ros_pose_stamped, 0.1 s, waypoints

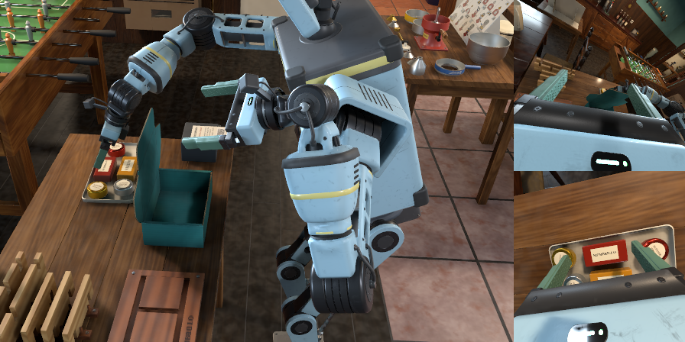R 656 -180 81, 41 0 -91, -1 -100 -1, 110. L 354 354 517, 87 -38 -31, -26 -90 35, 110. Base. Camera 338 1187 1002, -9 -81 -59, -100 7 4
right_pose: {position: {x: 0.6565, y: -0.1796, z: 0.0811}, orientation: {x: -0.977, y: 0.009, z: -0.211, w: 0.004}}
right_gripper: {position: 0.1100}
left_pose: {position: {x: 0.3538, y: 0.3542, z: 0.5172}, orientation: {x: 0.810, y: -0.014, z: 0.542, w: 0.222}}
left_gripper: {position: 0.1100}
base: {forward: 0.0000, left: 0.0000, turn_left: 0.000}

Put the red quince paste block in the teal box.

right_pose: {position: {x: 0.6510, y: -0.1767, z: 0.0757}, orientation: {x: -0.982, y: 0.023, z: -0.186, w: -0.004}}
left_pose: {position: {x: 0.3526, y: 0.3538, z: 0.5183}, orientation: {x: 0.810, y: -0.014, z: 0.542, w: 0.222}}
base: {forward: -0.0008, left: 0.0003, turn_left: 0.000}
